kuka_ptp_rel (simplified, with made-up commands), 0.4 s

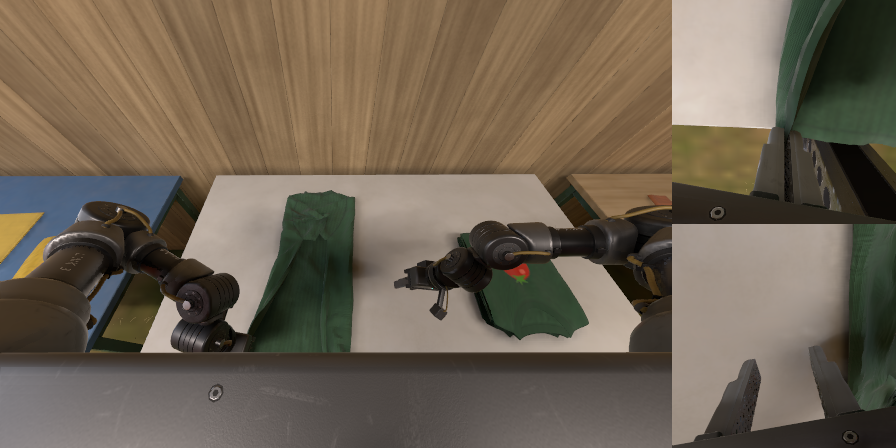R joints 67 51 -107 131 -45 -35 -29, 350 -203 112, 17 34 -92, -3 94 34, 43. L joints 63 32 -127 142 -73 -55 9, 194 251 68, 0 -3 -100, -16 -99 3, 3. Torso joints 865. Base. Head 0 55. Camera 123 0 749, 57 0 -82, 0 -100 0

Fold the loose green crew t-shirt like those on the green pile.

R: PTP_REL {A1 -0.06, A2 -0.22, A3 -0.02, A4 0.15, A5 -0.05, A6 -0.51, A7 0.17}
L: PTP_REL {A1 4.03, A2 -26.99, A3 -14.18, A4 -2.42, A5 -2.19, A6 5.50, A7 32.28}
L: GRIP(3.2)
